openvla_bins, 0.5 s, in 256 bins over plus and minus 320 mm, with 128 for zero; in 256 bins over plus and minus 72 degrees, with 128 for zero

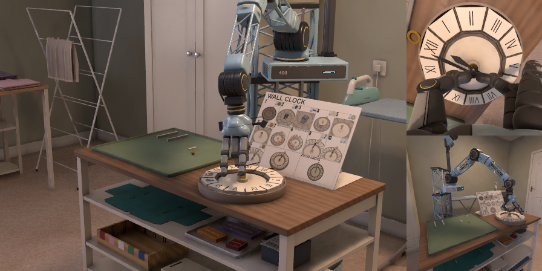R 131 99 2012, 11 98 17, -33 20 -92, 7, tips 0 -17 158, 30 113 167, 0 13 160, -30 110 168. Base. Camera 708, 0 -97 -26

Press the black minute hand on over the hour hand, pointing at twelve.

129 128 127 128 128 128 0 128 128 128 128 128 128 128 128 128 128 128 128 128 128 128
